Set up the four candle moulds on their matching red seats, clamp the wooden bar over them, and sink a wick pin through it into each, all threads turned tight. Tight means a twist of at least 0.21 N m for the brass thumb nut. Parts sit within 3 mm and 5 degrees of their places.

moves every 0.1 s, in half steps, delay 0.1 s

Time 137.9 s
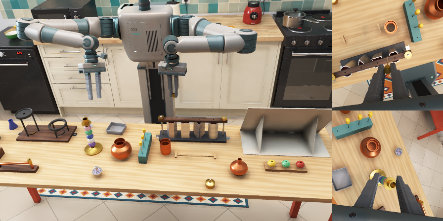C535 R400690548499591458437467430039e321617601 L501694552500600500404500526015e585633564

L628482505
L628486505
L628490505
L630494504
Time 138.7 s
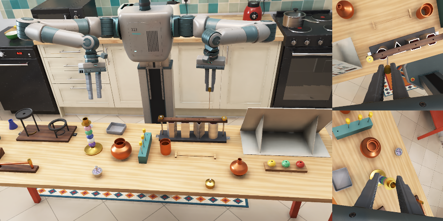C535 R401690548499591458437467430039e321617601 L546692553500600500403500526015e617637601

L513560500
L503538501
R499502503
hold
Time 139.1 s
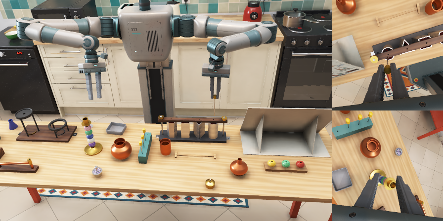C535 R401690548499591458437467430039e321617601 L549702553501600500403500526015e618640602

hold
hold
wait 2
L496500502
L495500503
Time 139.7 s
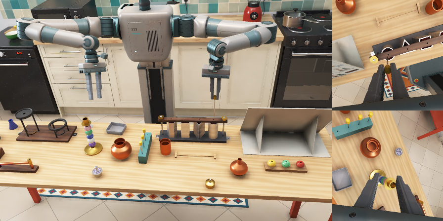C535 R401690548499591458437467430039e321617601 L549702553500600500403500526015e618640602

hold
hold
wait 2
L498502501
L497504499499502503500
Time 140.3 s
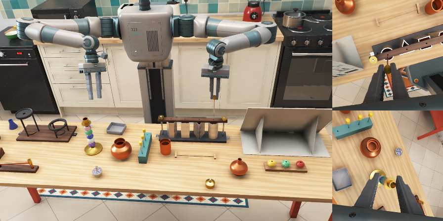C535 R401690548499591458437467430039e321617601 L549702553500600500403500526015e618640602

L497508499
L497510499
L498512501
L499514503
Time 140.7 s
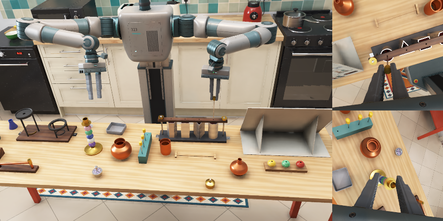C535 R401690548499591458437467430039e321617601 L548703552499600500404499527015e618640602

L499514503
L499514503
L499512503
L499512503
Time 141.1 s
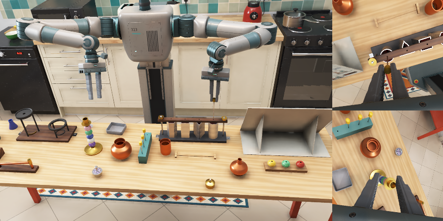C535 R401690548499591458437467430039e321617601 L548706552499600500404499527015e618641602

L499512503
L499514503
hold
hold
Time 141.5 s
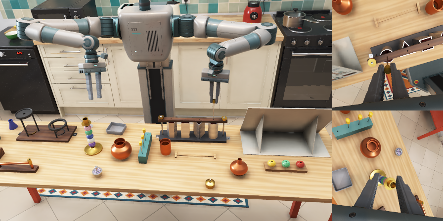C535 R401690548499591458437467430039e321617601 L548708552499600500404499527015e618642602

hold
hold
L499520503
L499544503
L498572501
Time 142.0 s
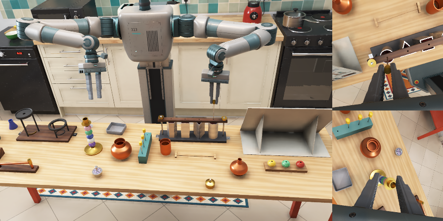C535 R401690548499591458437467430039e321617601 L548711553499600500404499527015e618643602

L500588500
L500592500
L499586503
L499568503
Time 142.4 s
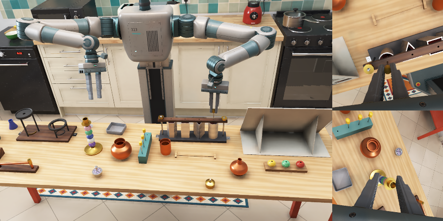C535 R401690548499591458437467430039e321617601 L548726552499600500404499527015e617648601

L499550503e497506495
L499536503
L498526501
L499516503
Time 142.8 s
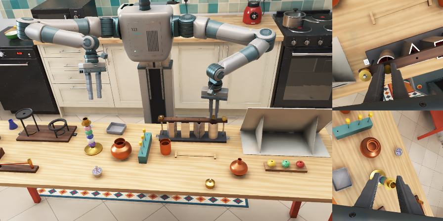C535 R401690548499591458437467430039e321617601 L548733552499600500404499527015e617649601

hold
hold
L499502503500500500510
hold
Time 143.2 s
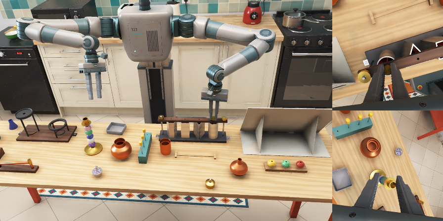C535 R401690548499591458437467430039e321617601 L549734552499600500404499527015e617650601

hold
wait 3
L498496501
L498478501
L496456502
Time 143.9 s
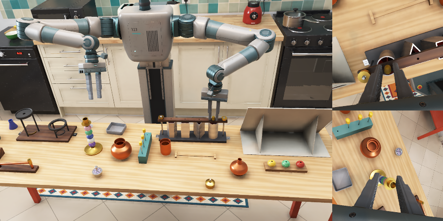C535 R401690548499591458437467430039e321617601 L548733552499600500404499527025e617650601

L485430500
L466418498500500500511
L432432492
L401458486e443484410
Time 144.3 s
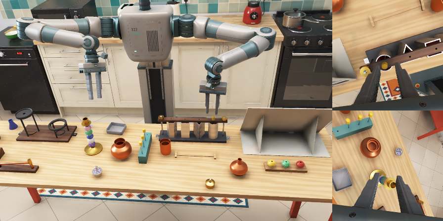C535 R401690548499591458437466430039e321617601 L543721552499600499404499527036e615646597

L380480483
L373490484
L372494485
L372498486
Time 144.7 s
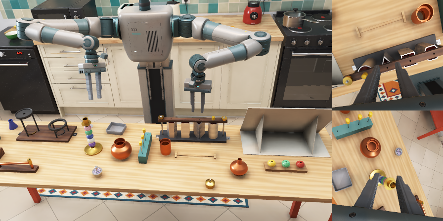C535 R401690548499591458437467430039e321617601 L525718549499600500404500527036e605646583

L372502485500500500500e393496402
L372506485
L373508482
L373510484
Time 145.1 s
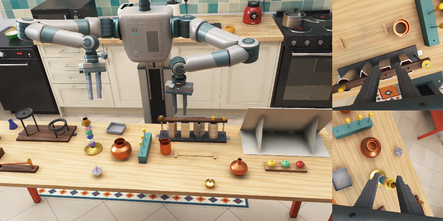C535 R401690548499591458437467430039e321617601 L499718545500600500404500527036e582647562

L374514486
L374516486498500501500
L376520485
L376524485
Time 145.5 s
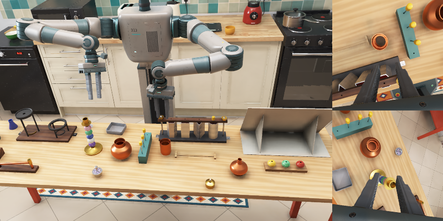C535 R401690548499591458437467430039e321617601 L480720542500600500404500527036e566649554

L383532486e383514466
L397538486e396516476
L430544491e430516486
L463544495
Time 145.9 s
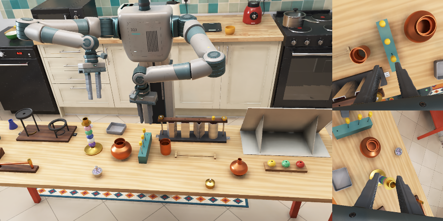C535 R400690548499591458437467430039e321617601 L458727539500600500404500527036e543653547

L488532499
L498516501
hold
hold
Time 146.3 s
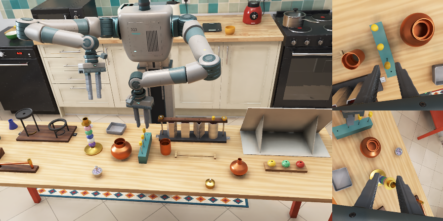C535 R401690548499591458437467430039e321617601 L457731539500600500404500527036e541655546

hold
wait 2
L505502502
hold
hold
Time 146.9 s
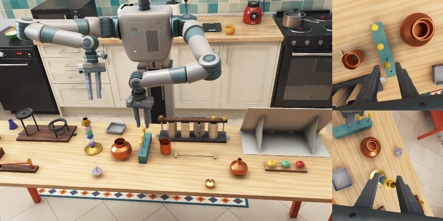C535 R400690548499591458437467430039e321617601 L457731539500600500404500527036e541656547

hold
hold
L503518503
L503536503
L502546504
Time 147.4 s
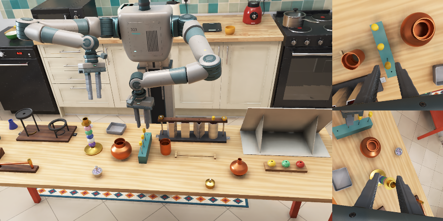C535 R400690548499591458437467430039e321617601 L457733539500600500404500527036e541657547

L501540502
L501526502
hold
hold
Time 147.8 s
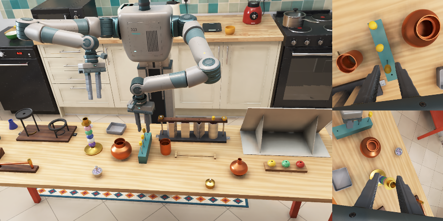C535 R400690548499591458437467430039e321617601 L457739539500600500404500527036e541660547

L503502501500500500464
hold
hold
hold
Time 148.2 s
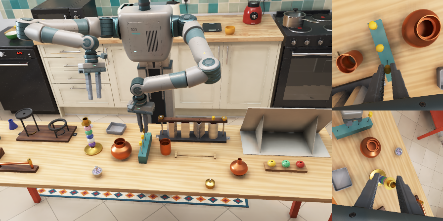C535 R400690548499591458437467430039e321617601 L457739539500600500404500527015e541660547

hold
hold
L501502502
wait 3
L501480502
L501454502
L503420501
L503398503
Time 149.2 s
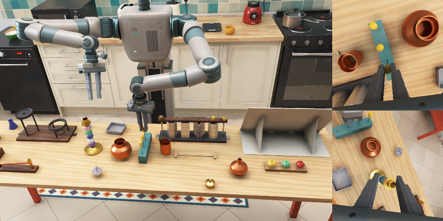C535 R400690548499591458437467430039e321617601 L457734539500600500404500527015e541656547

L505382502
L513378500
L534384497
L558396497
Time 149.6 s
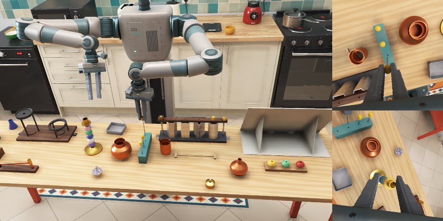C535 R400690548499591458437467430039e321617601 L458713539500600500404500527015e544644546

L586416495
L604434496e590448529
L616448499e603462536
L621454503e603470542
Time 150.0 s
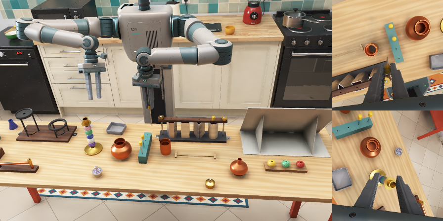C535 R400690548499591458437467430039e321617601 L473699538500600500404500527015e560636551

L621460510e604476549
L622466516
L622470525
L622474534
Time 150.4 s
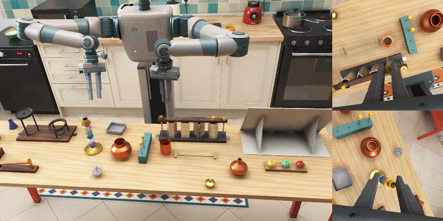C535 R401690548499591458437467430039e321617601 L494691539499600500404500527015e579633561

L620480544
L618488551
L614498555
L607514559
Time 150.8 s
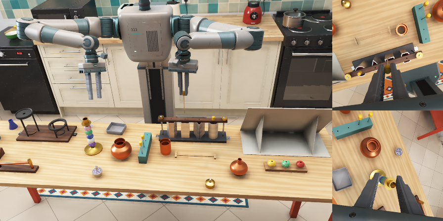C535 R401690548499591458437467430039e321617601 L513688545499600499404500527015e593634571

L585544551
L560570538e548522557
L532576522e526520532
L514562511e511516515
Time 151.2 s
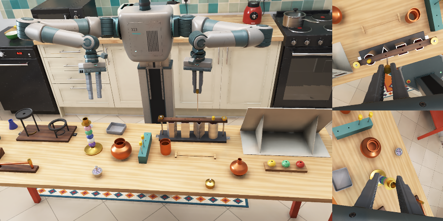C535 R401690548499591458437467430039e321617601 L529694554500600500404500527015e607638585

L503538503e501514502
hold
L499506503
hold
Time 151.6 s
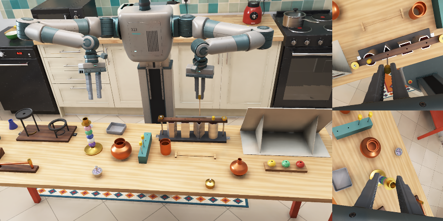C535 R401690548499591458437467430039e321617601 L531702555500600500404500527015e609641588

hold
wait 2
L496500502
hold
hold
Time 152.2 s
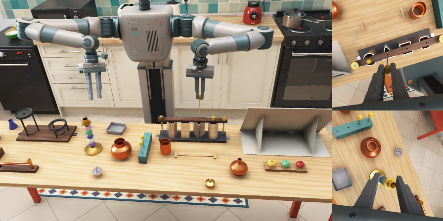C535 R401690548499591458437467430039e321617601 L530702555500600500404500527015e609641588

hold
hold
L498504501
L498508501
L498512501
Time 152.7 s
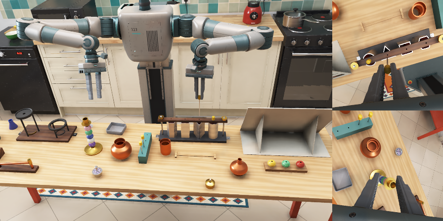C535 R401690548499591458437467430039e321617601 L530702555500600500404500527015e609641587

L498514501498502501500
L498514501
L498514501
L498514501
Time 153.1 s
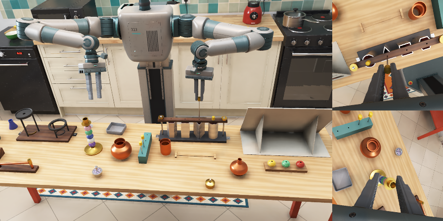C535 R401690548499591458437467430039e321617601 L530705555499600499404500528015e609642587

L498514501
L501514502
L501514502
L499512503
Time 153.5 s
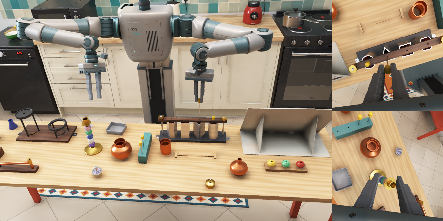C535 R401690548499591458437467430039e321617601 L530707555500600499404500528015e609643587

L499508503
hold
hold
hold
L499520503
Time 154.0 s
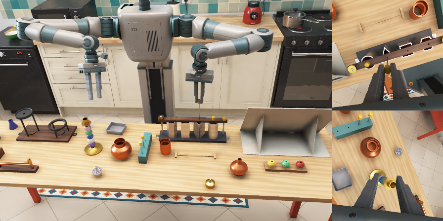C535 R401690548499591458437467430039e321617601 L530708555499600499404500528015e609643587

L499544503
L499572503
L501588502
L501592502e497532499
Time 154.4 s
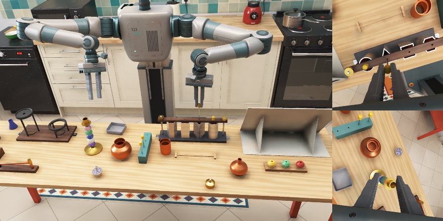C535 R401690548499591458437467430039e321617601 L530718555500600500404500528015e608648587

L501586502e497528499
L499568503e497520497
L499552503
L498536501
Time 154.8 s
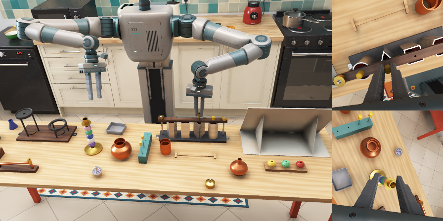C535 R401690548499591458437467430039e321617601 L530730555500600500404500528015e608652587

L499528503
hold
L499508503
hold
